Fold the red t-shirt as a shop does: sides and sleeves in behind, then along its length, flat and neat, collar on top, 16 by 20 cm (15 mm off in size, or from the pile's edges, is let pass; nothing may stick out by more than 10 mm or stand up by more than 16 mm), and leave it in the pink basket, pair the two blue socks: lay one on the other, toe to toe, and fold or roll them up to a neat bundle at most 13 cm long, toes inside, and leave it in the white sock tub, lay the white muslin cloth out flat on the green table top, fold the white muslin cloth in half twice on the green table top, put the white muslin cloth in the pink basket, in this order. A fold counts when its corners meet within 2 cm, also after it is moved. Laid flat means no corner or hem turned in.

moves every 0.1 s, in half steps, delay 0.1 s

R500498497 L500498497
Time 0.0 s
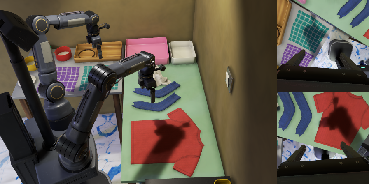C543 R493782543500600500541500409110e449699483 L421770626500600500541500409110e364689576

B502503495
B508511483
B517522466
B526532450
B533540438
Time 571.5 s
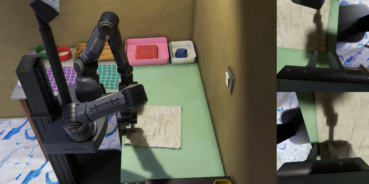C543 R463843535499600500600501490031e480727485 L467830582507600493401507509031e449695581

hold
hold
R498488500
R496476499500500500497
R497468493
R497466481502500498496
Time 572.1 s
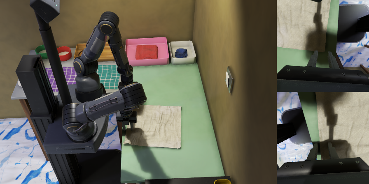C543 R463839535499600500600501490028e478724483 L467830582507600493401507509031e449695581

R499464463503500496500
R495468446501502494500
R493476438501502494500
R489488439501502496500
R488494445
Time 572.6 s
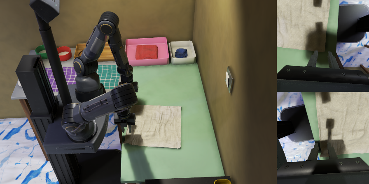C543 R461833522503600502599497489027e468715471 L467830582507600493401507509031e449695581

R485498450498500498500
R487500461
R489500470500500498500
R495500483500500498500
R495500493
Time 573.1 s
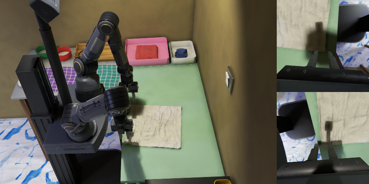C543 R459833512505600502599496489027e463712465 L467830582507600493401507509031e449695581

R498498502
hold
hold
hold
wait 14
R498500500500506500500e503506494 L510494492502508500500
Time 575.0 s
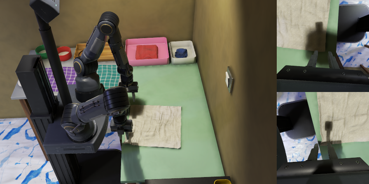C543 R459833513505600502599495489027e463712465 L467830582507600493401507509031e449695581

R500500502500514500500 L520490479502514500500
R500498500502524500500 L533484463504524501500
R500498500502530500500 L543482455504530501500
R500498500502534502500 L550480448504534501500
R500498500502536502500 L553482444504536501497
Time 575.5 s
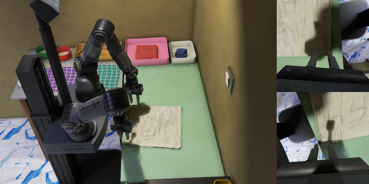C543 R459832513504600502595497468027e463712464 L476826572504600495405506531031e443697563

R500498500502536502500 L555484441504538503500
R498498500502536502500 L553486441504536503500
R500498500502538500500 L554488439504538501500
R500498500502538500500 L554490437504538501500
R500498500502536502500 L552492436502538500500
